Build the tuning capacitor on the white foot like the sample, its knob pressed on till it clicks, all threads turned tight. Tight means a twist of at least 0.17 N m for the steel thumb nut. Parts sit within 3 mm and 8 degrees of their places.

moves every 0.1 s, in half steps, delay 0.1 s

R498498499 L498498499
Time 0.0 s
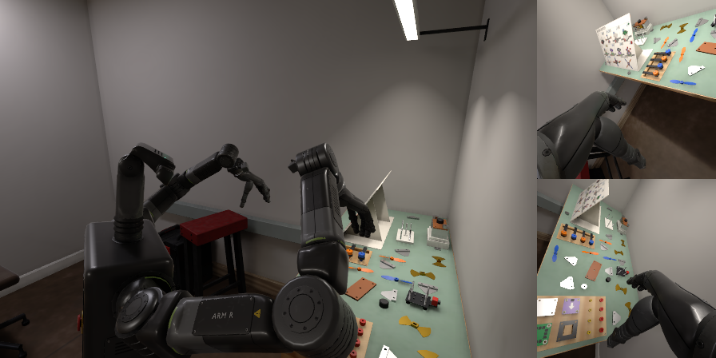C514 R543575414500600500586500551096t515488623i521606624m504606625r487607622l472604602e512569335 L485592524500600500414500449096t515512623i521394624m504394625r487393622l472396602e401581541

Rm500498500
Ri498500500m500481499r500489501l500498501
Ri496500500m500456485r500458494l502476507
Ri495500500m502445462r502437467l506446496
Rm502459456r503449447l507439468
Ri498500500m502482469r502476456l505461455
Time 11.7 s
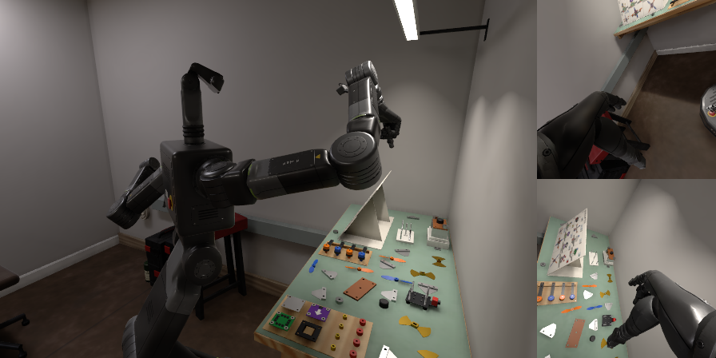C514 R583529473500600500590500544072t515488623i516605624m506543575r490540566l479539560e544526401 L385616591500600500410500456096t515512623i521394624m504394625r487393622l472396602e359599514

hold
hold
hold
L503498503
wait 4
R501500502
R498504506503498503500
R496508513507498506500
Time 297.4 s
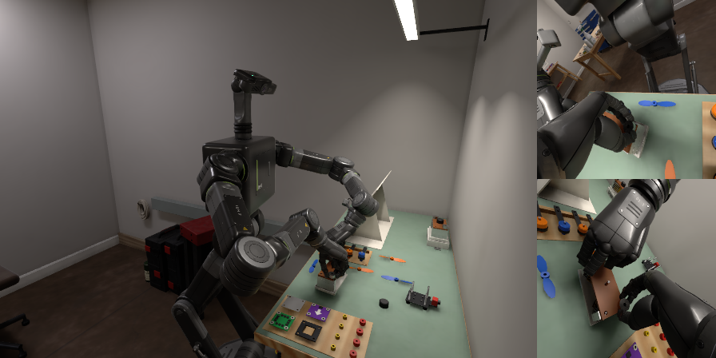C514 R549631460500600500600500496016t514531624i524562625m505562625r490543556l478542551e488583390 L557631487500600500600500505016t516470624i524440626m507438625r490458556l478459551e579568559

R500496500498572499500e551538548 L500498500500572500500
R500496500498540499500 L500496500501540498500
hold
Rt503514496i499494498m501495498
Rt503511497i499495498m501496498 L497498503
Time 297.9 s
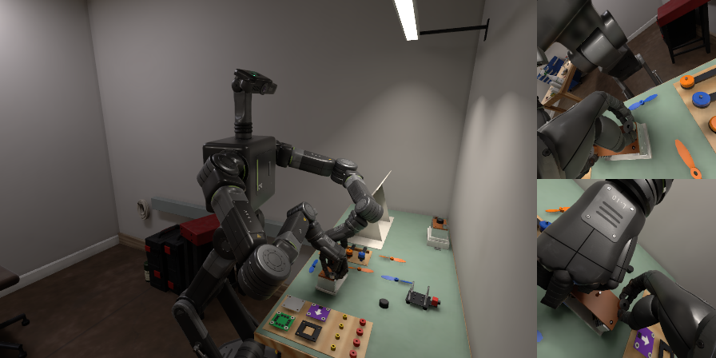C514 R550631459501600500593499464016t514531624i525562626m506563625r490543556l478542551e494588396 L557631487500600500596500473016t516470624i524440626m507438625r490457556l478459551e579567550

hold
Rt502511497
hold
R499496504 L497496503
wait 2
Lt498485496i499506498m499507498
hold
Rt502509498 Lt498487496i499505498m500506498
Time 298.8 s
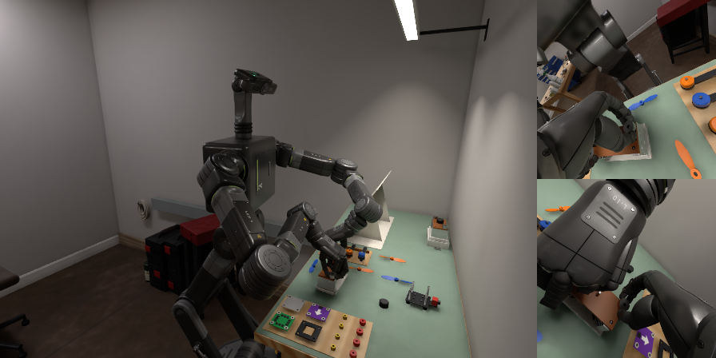C514 R550631459501600500593499464016t514531624i525562625m506563625r490543556l478542551e495588396 L557631487500600500596500473016t515471624i524440626m506438626r490457556l478459551e579567551

R499496504500498500500t501504499i499498499m500498499 L498498501500498500500t500495499i499502500m500502499
R499496504500496500500t500499500i500501500m500501500 L498498501500496500500t501500500i500499500m501500499
R499494504500480500500t500499500 L498496501500480500500t501501500i500499500m500499500
R499494504500458500500t500498500i500502500m500502500 L497494503500458500500t500501500i500498500m500498500e505500535
R498496501499424502500t500498500i500503500m500502500 L497494503500424500500t500502500i500498500m500498500
